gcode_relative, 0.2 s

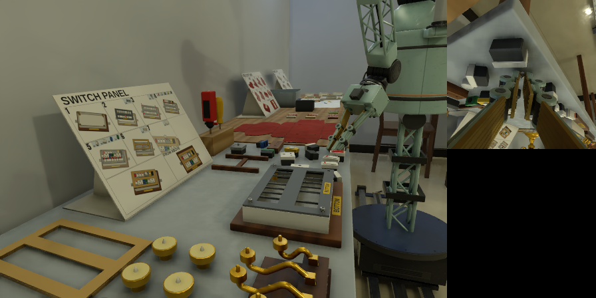R 311 561 28, 42 56 -71, -80 60 0, 8. Base. Camera 280 1595 304, 38 -89 -26, -92 -38 -5

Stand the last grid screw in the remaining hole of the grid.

G91 G1 X0.0 Y0.0 Z0.0 A0.0 B0.0 C0.0 S5.1
